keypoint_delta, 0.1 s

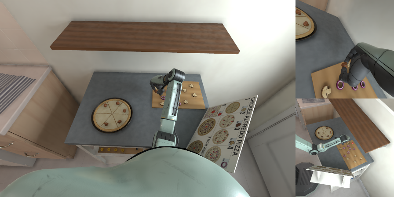R 62 713 585, 0 100 0, -60 0 80, 7, tips 23 37 129, 24 72 131, 8 52 85, -13 49 76. Base. Head 26 54. Camera 772, 0 81 59, 100 0 0

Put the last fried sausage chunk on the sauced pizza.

R452500479498501505502500496t500501499i500498499m500500500r500500500 B500500500
